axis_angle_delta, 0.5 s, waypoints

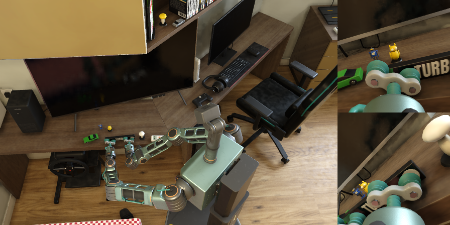R 662 31 791, 79 -61 -1, -54 -69 -49, 40. L 745 124 794, 77 -64 1, -56 -67 -49, 40. Camera -314 716 2515, 42 -47 -78, -75 -66 0

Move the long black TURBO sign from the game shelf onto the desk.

right position: -5.5 4.5 2.3; rotation: -0.01 -0.02 1.00 12.1
left position: -5.4 4.6 2.1; rotation: 0.53 -0.72 -0.44 0.1
